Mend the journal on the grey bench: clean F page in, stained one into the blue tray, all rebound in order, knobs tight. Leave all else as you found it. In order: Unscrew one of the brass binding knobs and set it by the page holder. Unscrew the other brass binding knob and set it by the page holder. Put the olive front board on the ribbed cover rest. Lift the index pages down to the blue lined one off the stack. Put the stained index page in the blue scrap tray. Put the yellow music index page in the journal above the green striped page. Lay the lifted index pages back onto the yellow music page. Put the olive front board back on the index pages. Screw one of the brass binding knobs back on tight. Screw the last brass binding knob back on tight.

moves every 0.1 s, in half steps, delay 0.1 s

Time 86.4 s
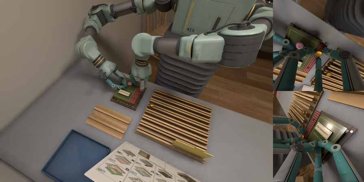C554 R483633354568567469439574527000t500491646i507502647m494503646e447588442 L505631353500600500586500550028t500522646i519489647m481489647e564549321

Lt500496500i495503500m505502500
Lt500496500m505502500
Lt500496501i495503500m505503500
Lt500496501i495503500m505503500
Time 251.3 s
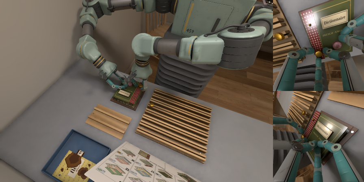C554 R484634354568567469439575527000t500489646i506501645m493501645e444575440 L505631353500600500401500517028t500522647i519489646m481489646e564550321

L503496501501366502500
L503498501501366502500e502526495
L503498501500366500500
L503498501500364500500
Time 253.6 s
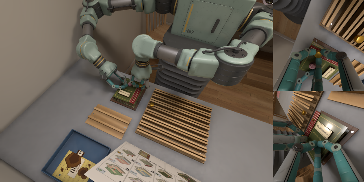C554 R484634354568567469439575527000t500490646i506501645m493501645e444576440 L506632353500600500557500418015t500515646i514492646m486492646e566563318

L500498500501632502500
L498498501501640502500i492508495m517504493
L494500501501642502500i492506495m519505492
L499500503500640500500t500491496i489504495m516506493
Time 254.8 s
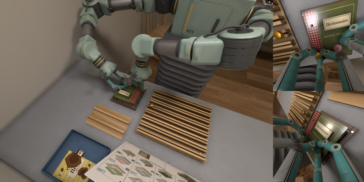C554 R484634354568567469439575527000t500490646i506501645m493501645e444576440 L505632353499600500402500521015t500514646i512493644m482495646e564551321

L505500502499640498500
L507500501499638498500
L507500501499638498500
L509500500499638498500
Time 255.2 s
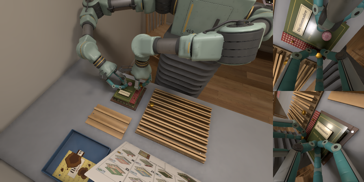C554 R484634354568567469439575527000t500490646i506501645m493501645e444576440 L505632353499600500451500587015t500515646i511493644m482495646e563548322

L508500498499638498500
L508500498500616500500
L507500496500572500500t501491495i487503494m515504493
L506500494500530500500
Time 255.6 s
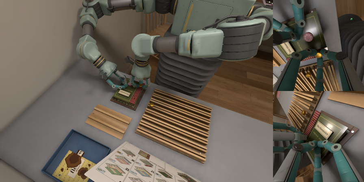C554 R484634354568567469439575527000t500490646i506501645m493501645e444576440 L505632354499600500530500595015t500514646i512493644m482495646e563546323

hold
hold
Lt501491496m515504494
Lt501488494i482508490m519506491
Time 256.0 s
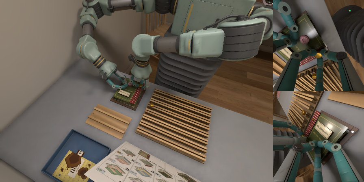C554 R484634354568567469439575527000t500490646i506501645m493501645e444576440 L505632354499600500543500590015t500515646i511492644m483495646e563546323

Lt501478487i472514479m531513480
L504502495499502498500t501470479i464519466m539517467
L504502495499516498500t501470479i464519466
L506502494499534498500t502470480m540516468
L506500494498546501500t502471480i465519468m540515468
L506500494498550501500t502471480i466520468
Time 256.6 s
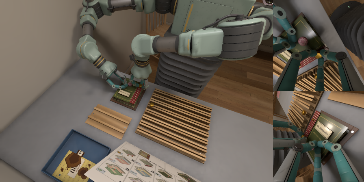C554 R484634354568567469439575527000t500490646i506501645m493501645e444576440 L505633354500600500554500584013t500513645i510491643m482499645e563546323

L505500493498552501500t502472481i467523468m541510469
L506500486497550499500t500475482i472526471m530503478
L507498483497550499500i476529473m530502478
L508498482497548499500i477528473
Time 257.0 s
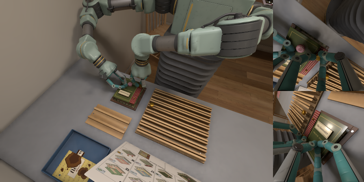C554 R484634354568567469439575527000t500490646i507501645m493501645e444576440 L505633356499600501576500565009t500508642i501485641m491511638e562546324

L509498479497532499500t500477483
Li478526474
L507498478498502501500
hold
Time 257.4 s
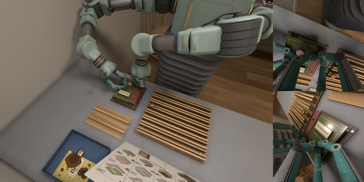C554 R484634354568567469439575527000t500490646i507501645m494501645e444576440 L505633356500600501589500546007t500507642i499487641m491511638e562545324

hold
Lt500479485i477523475m528504479
Lt500490494i489511491m514501493
Lt500501500i501500500m500500501
Lt500502500i502500500m499499500
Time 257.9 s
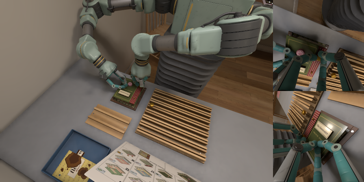C554 R484634354568567469439575527000t500490646i507501645m493501645e444576440 L505633356500600501589500545009t500508643i499486641m490512638e562545324

Lt500502499i502499499m498497500
Lt500500499i500499499m499496500
Lt500498498i499500498m500497500
Li498502498
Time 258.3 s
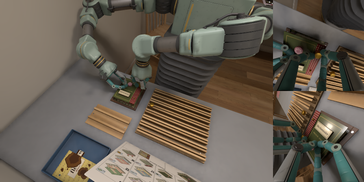C554 R484634354568567469439574527000t500490646i506501645m493501645e444576440 L506633354500600500589500546017t500515644i505483643m487511639e563545323

Lt500496497
L503492496t500495497i497502498
L503484496t500496498i499502499m499496501
L503476496t500505500i509502502m492485505
L501470497500496500500t500509501i513501503m490484506
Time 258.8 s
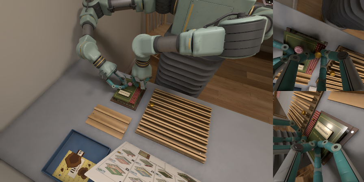C554 R484634354568567469439575527000t500490646i506501645m493501645e444576440 L506632353500600500589500546017t500515644i505483642m486509639e563545323

L502474499500466500500t500511502i516503504m492485506
L503484501500426500500t500507502i511502503m496489503
L503494501500390500500t500503502m499493502
L503498501500376500500m500495501
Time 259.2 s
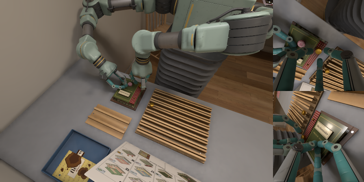C554 R484634354568567469439575527000t500490646i506501645m493501645e444576440 L505628353500600500574500568033t500525646i521487646m478491645e564542323

L503498501500402500500
L503498501500444500500
hold
hold
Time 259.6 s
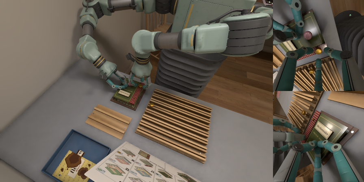C554 R484634354568567469439575527000t500490646i506501645m493501645e444576440 L505628353500600500529500596034t500525646i522487646m478488646e564543323

hold
L503504501t500497500i497502500m503501500
L503512501501502502500t500497499i497502499m504502499
L503516501t500497500i499501500m502501500
L503514501t500498499i498502499m502502499
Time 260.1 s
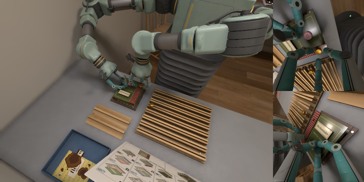C554 R484634354568567469439575527000t500490646i506501645m493501645e444576440 L505629353500600500529500596032t500524646i521488646m479488646e563543323

Lt500494498i493504497m507504497
Ri498501500 Lt500499500i500501500m501501500
Lt500497499i496502499m505503499
Lt500502501i502499501m498499501
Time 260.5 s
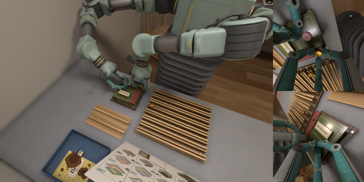C554 R484634354568567469439575527000t500490646i506501645m493501645e444576440 L505631353500600500530500595021t500519645i516491644m485491644e563545323

Lt500502501i502498502m497498502
Ri498501499 Li503498502
L503502501t500502501
L503504501t500498500i498501500m502501500
L503504501t500496500i496502500m505503500
